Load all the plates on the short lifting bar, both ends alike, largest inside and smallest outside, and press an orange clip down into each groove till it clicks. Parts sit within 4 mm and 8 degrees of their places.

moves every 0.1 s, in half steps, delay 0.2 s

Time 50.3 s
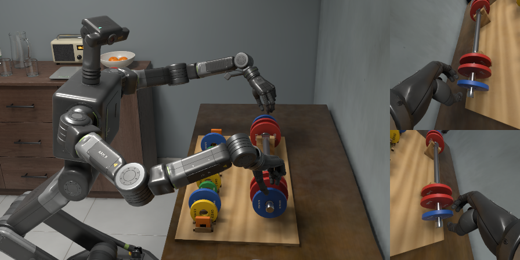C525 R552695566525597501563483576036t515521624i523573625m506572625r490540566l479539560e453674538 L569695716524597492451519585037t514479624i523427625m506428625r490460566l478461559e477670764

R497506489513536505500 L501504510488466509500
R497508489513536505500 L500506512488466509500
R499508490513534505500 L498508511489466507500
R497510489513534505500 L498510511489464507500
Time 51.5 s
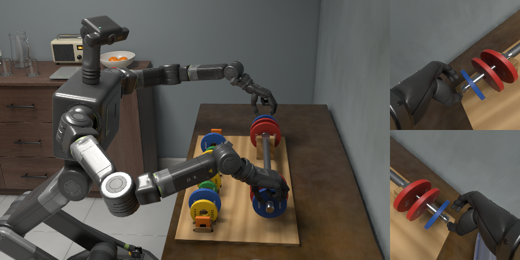C525 R551704561519597515598481503036t515521624i523573625m506572625r490540566l479539560e444677533 L569704721515597482404518521037t514479624i523427625m506428625r490460566l479461559e469672771

R497514498513534505500 L496514500489468507500
R497516501511530504500 L497516498489472507500
R500516504510524503500 L498518496492478505500
R500520512506518501500 L496518484496488502500
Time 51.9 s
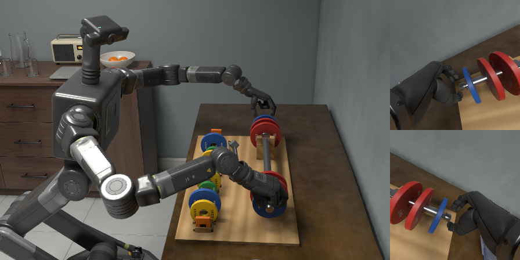C525 R551707560519596519596485478036t515521624i523573625m506572625r490540566l479539560e444679533 L569707721514596477401514496037t514479624i523427625m506428625r490460566l479461559e469673771

R500518523504512500500 L495516474499494502500
R501512533 L494510466
R503506539 L493504461
R503502539 L493500461t501499500
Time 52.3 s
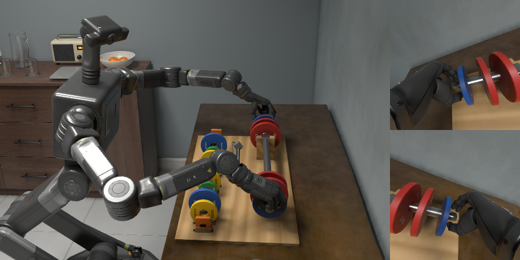C525 R552711565520596521594487468036t515521624i523573625m506572625r490540566l479539560e445682535 L568711716514596476401512490037t514479624i523427625m506428625r490460566l479461559e471675769

R504500544 L492498455
R505498547i501499500 L493500454e517500482
R503498546 L493500456t503500501i501501501
R503498546t503499501 L493498454t503500501
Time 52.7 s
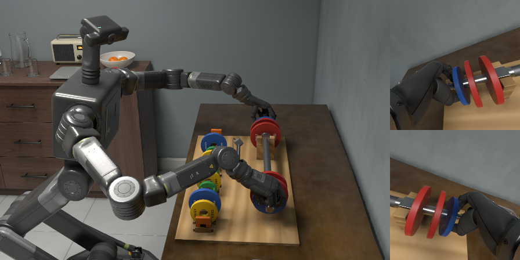C525 R553712573520596520594487468036t513522624i523573625m506572625r490540566l479539560e449683538 L567712709514596476401512489036t513478624i523427625m506428625r490460566l479461559e473676766

R504498544e519498516 L493496454t504501501
R503498541t505498501i501499500 L494498459i501501500
R501498533 L495498469t505501500
R500498523t506499500 L494498478i502501499
